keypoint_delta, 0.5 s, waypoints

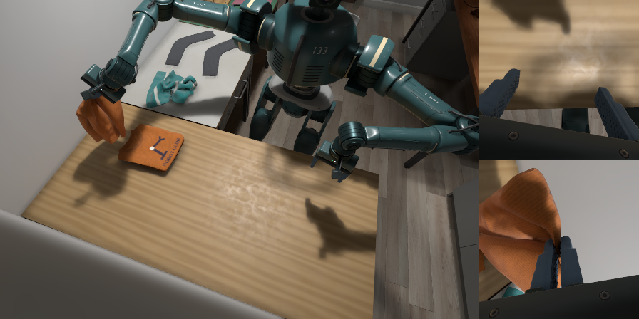R -486 587 591, -76 62 22, -59 -79 18, 6. L 305 722 372, 1 100 0, -83 1 56, 90. Base. Camera 1673, 1 87 50, 100 -1 0

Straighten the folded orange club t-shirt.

R499499500505505499499498501 L500500500501501500500500499 B500500500
